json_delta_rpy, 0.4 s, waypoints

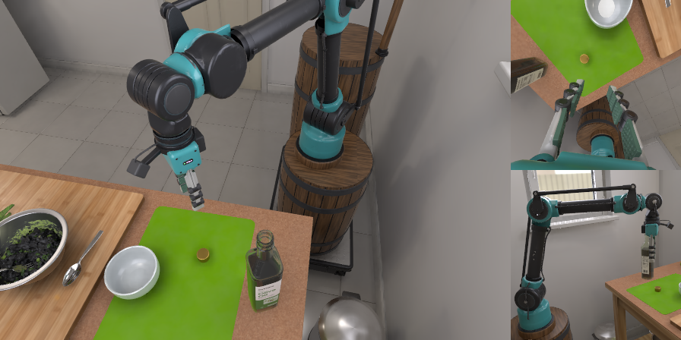R 763 -329 203, 0 0 -100, -70 -71 0, 46. Camera 1104 -114 710, -64 -14 -75, -20 98 -1

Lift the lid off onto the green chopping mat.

{"done": true}
